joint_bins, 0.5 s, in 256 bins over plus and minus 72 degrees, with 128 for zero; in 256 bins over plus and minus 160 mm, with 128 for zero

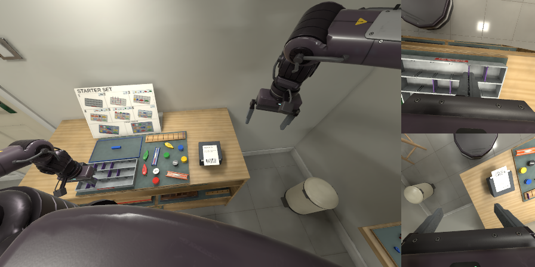R joints 128 27 -119 97 -75 32 156, 496 -127 1187, 0 0 -100, 0 100 0, 110. L joints 87 113 -120 103 -58 -6 99, 211 555 909, 0 0 -100, -34 94 0, 1. Torso joints 850. Base. Camera 127 20 1553, 59 14 -80, 23 -97 0

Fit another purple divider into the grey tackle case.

128 128 128 128 128 128 128 255 128 126 125 126 132 128 128 0 128 128 128 128
